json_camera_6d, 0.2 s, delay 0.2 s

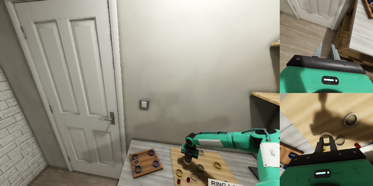R 370 524 773, 0 94 35, 88 16 -44, 20. L -330 632 427, -1 44 90, 100 1 1, 30. Base. Camera 1605, 0 -94 -35
{"right": {"position": [0.370, 0.524, 0.773], "rotation": [0.473, -0.309, 0.825, 0.881, 0.162, -0.444], "gripper": 0.020}, "left": {"position": [-0.330, 0.632, 0.427], "rotation": [0.004, -0.897, 0.442, 1.000, 0.010, 0.011], "gripper": 0.030}, "base": [0.000, 0.000, 0.000]}

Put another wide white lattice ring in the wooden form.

{"right": {"position": [0.272, 0.516, 0.793], "rotation": [0.356, -0.325, 0.876, 0.934, 0.119, -0.336], "gripper": 0.025}, "left": {"position": [-0.330, 0.632, 0.428], "rotation": [0.004, -0.897, 0.442, 1.000, 0.009, 0.010], "gripper": 0.030}, "base": [0.000, 0.000, 0.000]}
